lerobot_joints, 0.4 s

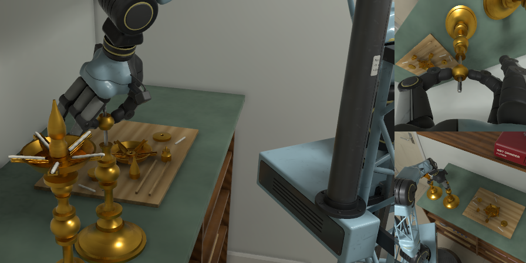R joints -50 13 27 118 -34 45 -7, 296 531 296, 33 10 -94, -28 96 0, 30, tips 0 -28 157, 30 95 176, 0 25 159, -30 95 176. Torso joints 547. Base. Camera -689 796 756, 81 -39 -43, -42 -91 3
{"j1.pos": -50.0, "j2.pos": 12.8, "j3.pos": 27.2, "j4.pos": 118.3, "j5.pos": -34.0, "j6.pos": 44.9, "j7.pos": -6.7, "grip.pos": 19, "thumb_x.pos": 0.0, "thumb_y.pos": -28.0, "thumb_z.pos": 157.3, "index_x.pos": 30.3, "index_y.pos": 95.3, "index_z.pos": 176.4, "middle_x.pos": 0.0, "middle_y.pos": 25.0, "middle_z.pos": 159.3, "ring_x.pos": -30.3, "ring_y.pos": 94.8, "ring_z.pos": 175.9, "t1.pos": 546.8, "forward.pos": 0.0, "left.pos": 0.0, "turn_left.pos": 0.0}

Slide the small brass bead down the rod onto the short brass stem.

{"j1.pos": -59.3, "j2.pos": 14.4, "j3.pos": 22.3, "j4.pos": 124.5, "j5.pos": -57.5, "j6.pos": 42.0, "j7.pos": 18.6, "grip.pos": 9, "thumb_x.pos": 0.0, "thumb_y.pos": -14.2, "thumb_z.pos": 151.5, "index_x.pos": 30.3, "index_y.pos": 95.2, "index_z.pos": 176.5, "middle_x.pos": 0.0, "middle_y.pos": 3.7, "middle_z.pos": 149.0, "ring_x.pos": -30.3, "ring_y.pos": 94.7, "ring_z.pos": 176.0, "t1.pos": 546.8, "forward.pos": 0.1, "left.pos": 0.0, "turn_left.pos": 0.0}
